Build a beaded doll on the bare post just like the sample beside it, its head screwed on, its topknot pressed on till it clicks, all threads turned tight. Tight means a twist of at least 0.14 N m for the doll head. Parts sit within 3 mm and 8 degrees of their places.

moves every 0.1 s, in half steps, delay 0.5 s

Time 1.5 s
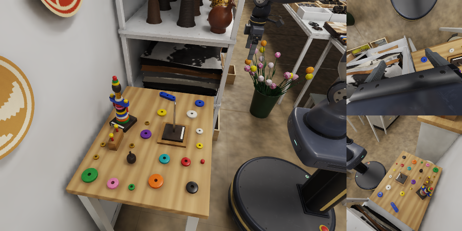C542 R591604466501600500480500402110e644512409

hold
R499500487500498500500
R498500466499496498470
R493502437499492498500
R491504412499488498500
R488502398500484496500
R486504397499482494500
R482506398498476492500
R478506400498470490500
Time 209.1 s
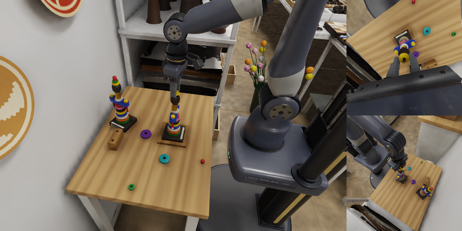C542 R506612397501600500464500407028e576510380

R495478504
R487462506
R474466505
R461482500
R455512474
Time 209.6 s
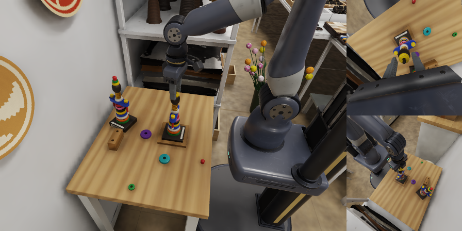C542 R506612397501600500464500407041e576510380

R458540447500500500504
R461558430
R463564424
R464564422
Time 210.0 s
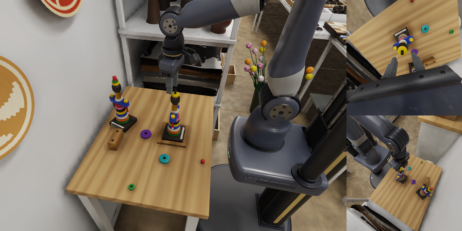C542 R500606398501600500464500407041e573511380

R464564422
R464566422
R464566422
R464566422
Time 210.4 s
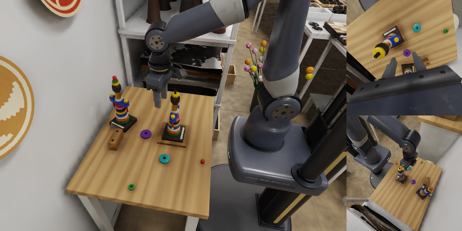C542 R492615386502600500464501407045e565513379

R465564424
R465564424
R462564423499500503500
R462564423
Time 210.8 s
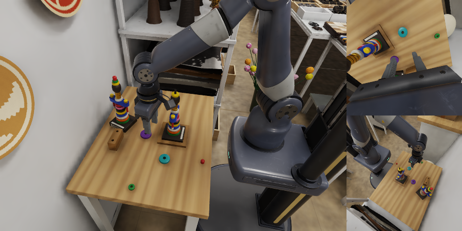C542 R483632366502600500464501407045e547520372

R467560427
R474548444
R482532460
R491516480
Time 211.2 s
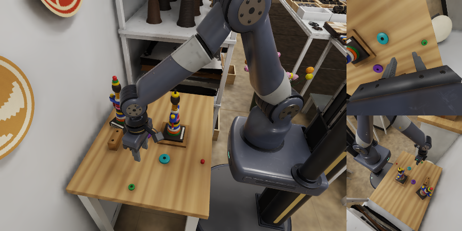C542 R474647349501600501464501407045e533529363

hold
R503498501
hold
hold
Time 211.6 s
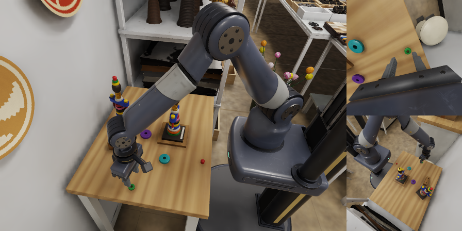C542 R469657337501600501464501407045e526538356

hold
R502498504
R502496504
hold
hold
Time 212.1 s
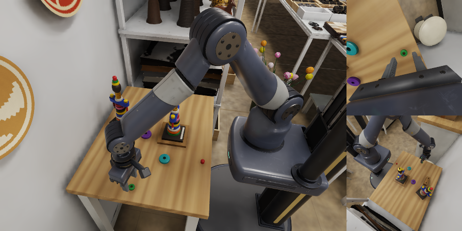C542 R468658335501600500464500407045e525540354

hold
R503512501
R503524501500500500493
R503528501
R501526502
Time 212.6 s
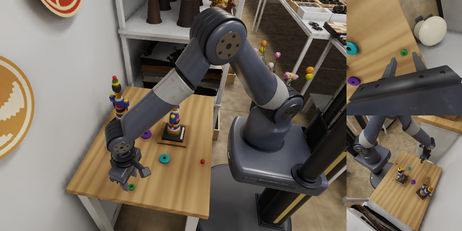C542 R468658335501600500464500407045e525540354

R501524502
R501520502
R503512501
hold
hold
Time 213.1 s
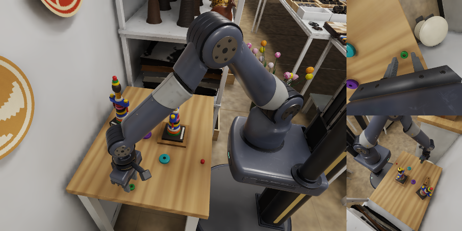C542 R468663335501600500464501407038e522543354

R501496502500500500474
hold
hold
hold
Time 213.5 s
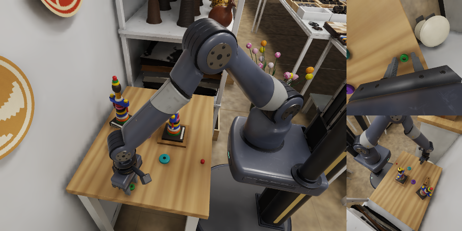C542 R468667335501600500464501407038e521545353

hold
hold
hold
hold
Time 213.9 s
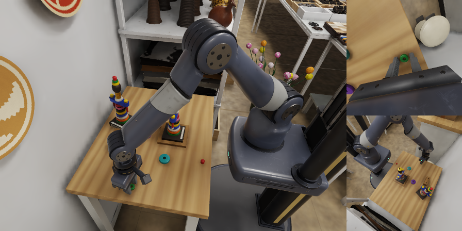C542 R468667335501600500464501407023e521545353

R503478503
R504452505
R508428514
R516410526
R525406541
R533412553
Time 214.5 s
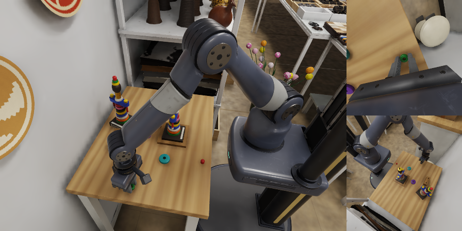C542 R468665335501600500464501407022e522544353

R539422561
R542428569
R544432572
R544434572500500500500
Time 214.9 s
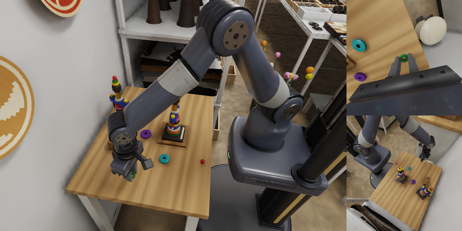C542 R471648340500600500464500407022e531532359

R544434572
R544432572
R544434572
R544436572
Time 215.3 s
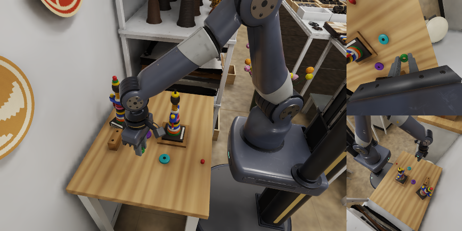C542 R479633353500600500464500407022e542523366

R545434574
R547438575
R547450580
R547464580
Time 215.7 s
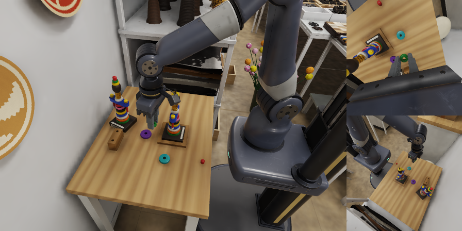C542 R489617370500600500464500407022e561514375

R539484566
R528500547
R513506525
hold
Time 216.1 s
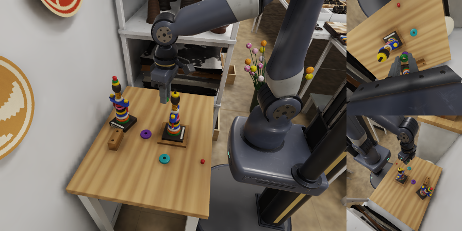C542 R499604387500600499464499407022e576510378

hold
R500500500
hold
hold
